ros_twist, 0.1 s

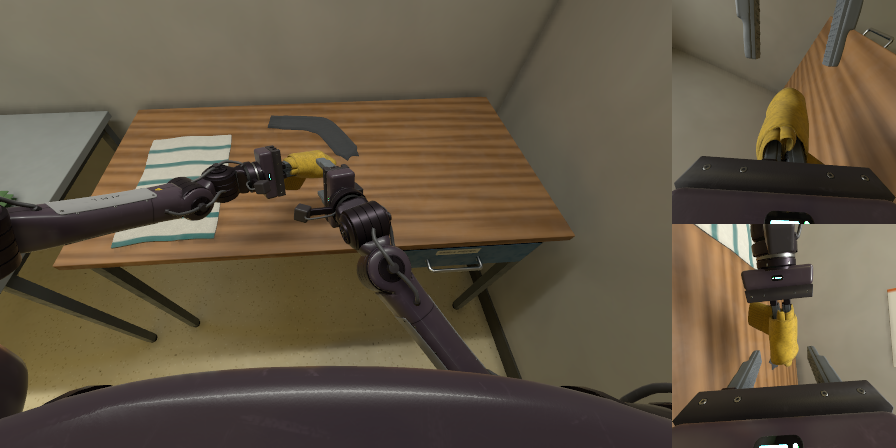R 549 31 1024, 85 37 -38, 40 2 91, 65. L 633 74 986, 49 -85 -19, -40 -2 -91, 5. Base. Head 0 56. Camera 126 1 1476, 56 0 -83, 0 -100 0

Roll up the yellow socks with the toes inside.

right_twist: {linear: {x: 0.096, y: 0.040, z: -0.043}, angular: {x: 0.04, y: -0.03, z: 0.04}}
right_gripper: {position: 0.065}
left_twist: {linear: {x: 0.000, y: 0.000, z: 0.000}, angular: {x: 0.00, y: 0.00, z: 0.00}}
left_gripper: {position: 0.000}
cmd_vel: {linear: {x: 0.000, y: 0.000}, angular: {z: 0.00}}
head: {pan: 0.00, tilt: 0.00}
